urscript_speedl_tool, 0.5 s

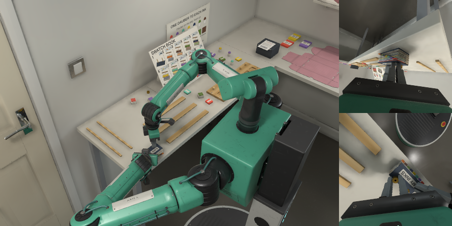R -81 1201 1082, 1 100 -1, 22 -1 -98, 17. L -104 1202 1011, 7 61 79, -100 1 9, 4. Base. Camera 2055, 0 68 74, 100 0 0

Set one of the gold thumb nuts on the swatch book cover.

speedl(in_tool([0.001, 0.000, 0.002, 0.00, 0.00, 2.04]), a=5) # right
rq_move(234) # right
speedl(in_tool([0.000, -0.001, 0.000, 0.00, 0.00, 0.00]), a=5) # left
rq_move(239) # left
set_base([0.000, 0.000, 0.000])
